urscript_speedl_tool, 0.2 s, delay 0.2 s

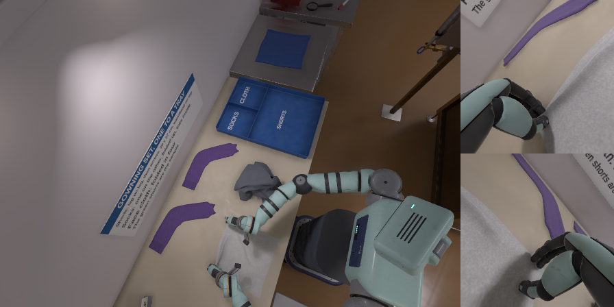R -98 1200 108, -1 100 0, -93 -1 37, 32, tips 13 18 104, 18 62 106, 3 63 106. L -181 1202 -103, 0 100 0, 93 0 -37, 1, tips 14 -35 102, 17 -48 104, 4 -50 104. Base. Camera 1213, -9 92 39, 100 10 0

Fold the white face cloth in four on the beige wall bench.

speedl(in_tool([-0.002, 0.002, 0.002, 0.00, 0.00, 0.00]), a=5) # right
rq_move(250) # right
set_thumb([0.008, 0.075, -0.023]) # right
set_index([-0.003, -0.051, -0.015]) # right
set_middle([0.000, -0.027, -0.008]) # right
speedl(in_tool([0.002, 0.001, 0.005, 0.00, 0.00, 0.00]), a=5) # left
rq_move(255) # left
set_thumb([0.019, -0.089, -0.069]) # left
set_index([-0.002, 0.065, -0.040]) # left
set_middle([0.000, 0.034, -0.017]) # left
set_base([0.000, 0.000, 0.00])
